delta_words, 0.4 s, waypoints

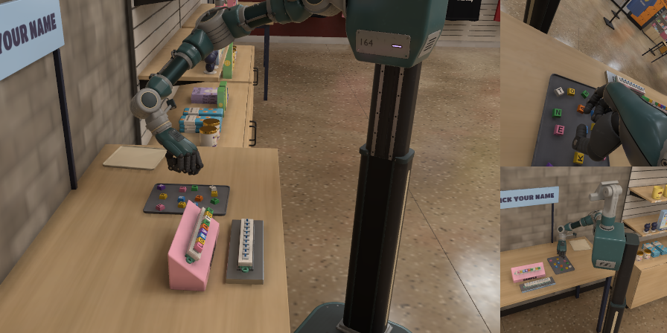R -171 615 1312, 0 100 0, 92 0 -40, 10, tips 17 29 106, 17 65 108, 7 43 74, -10 40 66, -21 39 60. Base. Camera 678, 1 41 91, 100 -2 0

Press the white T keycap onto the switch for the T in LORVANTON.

R right 49 down 18 away 15 ccw 38 open 1t500499500i501500500m500500500r500500499l500500500 B500500500
